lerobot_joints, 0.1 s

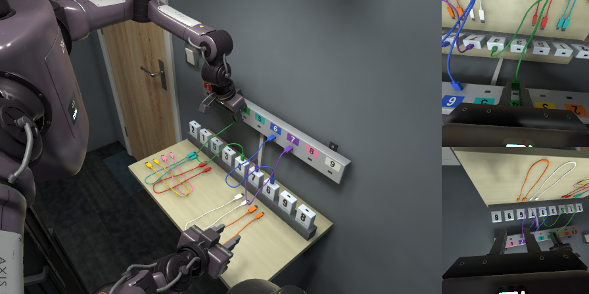R joints 23 76 -87 121 26 -5 -127, 410 -164 161, 71 56 -43, -59 80 7, 36. L joints 88 44 -101 100 -73 -27 168, 551 224 216, 37 16 -91, -40 91 0, 15. Torso joints 946. Base. Camera 280 -587 796, 20 75 -63, 97 -26 0
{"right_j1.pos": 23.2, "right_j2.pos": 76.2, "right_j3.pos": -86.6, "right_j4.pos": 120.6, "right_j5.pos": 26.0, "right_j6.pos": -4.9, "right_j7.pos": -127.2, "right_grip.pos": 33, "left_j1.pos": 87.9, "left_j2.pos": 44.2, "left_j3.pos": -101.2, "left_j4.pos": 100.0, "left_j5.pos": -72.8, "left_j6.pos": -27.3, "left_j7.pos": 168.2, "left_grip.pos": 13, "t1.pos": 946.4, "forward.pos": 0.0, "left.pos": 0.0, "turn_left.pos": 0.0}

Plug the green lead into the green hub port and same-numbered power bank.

{"right_j1.pos": 23.3, "right_j2.pos": 75.9, "right_j3.pos": -86.6, "right_j4.pos": 120.5, "right_j5.pos": 25.9, "right_j6.pos": -5.1, "right_j7.pos": -127.2, "right_grip.pos": 33, "left_j1.pos": 87.9, "left_j2.pos": 44.5, "left_j3.pos": -101.1, "left_j4.pos": 100.1, "left_j5.pos": -72.7, "left_j6.pos": -27.2, "left_j7.pos": 167.8, "left_grip.pos": 0, "t1.pos": 946.5, "forward.pos": 0.0, "left.pos": 0.0, "turn_left.pos": 0.0}
